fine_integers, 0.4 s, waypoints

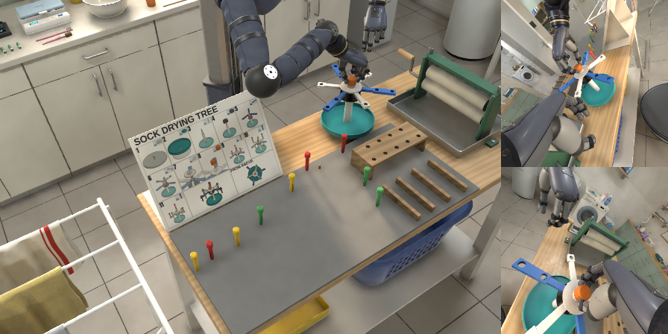R 407 -61 1060, 0 1 -100, 81 59 0, 21, tips 10 29 123, 24 63 125, 6 68 125, -10 42 56, -22 42 51. L 404 160 1061, 0 0 -100, -20 98 0, 35, tips 15 -22 124, 23 -72 125, 6 -72 125, -10 -40 66, -21 -39 60. Base. Camera 684 -1387 1984, -32 63 -71, 91 41 -5
40653,-6086,105958,-14212,-27935,-91,2110,963,2949,12323,2393,6325,12464,632,6794,12513,-994,4204,5576,-2217,4200,5058,40440,15957,106148,3105,-31260,38,3511,1476,-2166,12422,2343,-7155,12538,579,-7199,12534,-978,-3997,6578,-2112,-3877,5975,0,0,0

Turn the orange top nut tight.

40914,-6509,106046,-15774,-27087,-95,591,2455,6179,10918,2093,4836,11971,522,4913,11768,-1004,4224,5557,-2184,4203,5041,40451,15859,106153,3105,-31259,21,3513,1448,-2135,12424,2338,-7184,12538,577,-7205,12531,-983,-3996,6564,-2086,-3870,5982,-2,-3,-3
